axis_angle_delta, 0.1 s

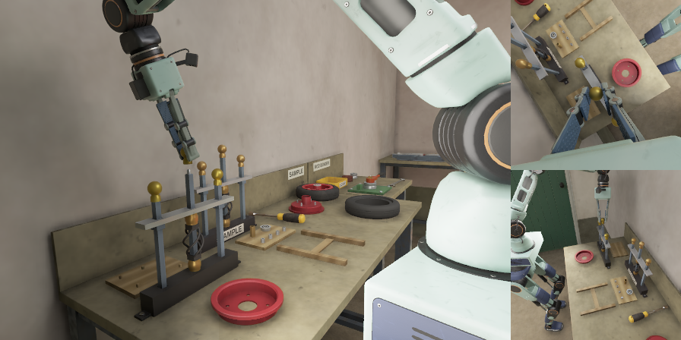R 552 95 311, -5 -34 -94, -99 11 1, 25. Base. Camera -63 459 369, 73 -67 -15, -68 -74 -3

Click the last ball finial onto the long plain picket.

position: 0.0 0.0 0.0; rotation: 0.04 -0.09 0.99 0.6; gripper: 0.0
base: 0.0 0.0 0.0
